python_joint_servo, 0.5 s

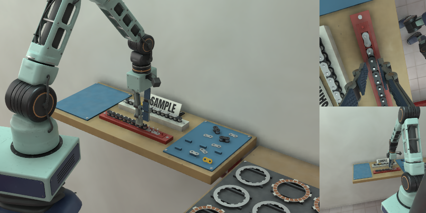R joints 23 28 -5 115 4 37 81, 416 -205 939, 0 0 -100, -93 38 0, 26. Torso joints 398. Base. Camera -1154 -693 1846, 85 23 -47, 26 -97 0
arm.servo_j([0.409, 0.484, -0.092, 2.006, 0.067, 0.653, 1.412])
arm.gripper.move(0.026)
torso.move(0.398)
base.move(0.000, 0.000, 0.000)

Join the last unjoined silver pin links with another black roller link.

arm.servo_j([0.577, 0.563, -0.096, 1.812, 0.067, 0.775, 1.169])
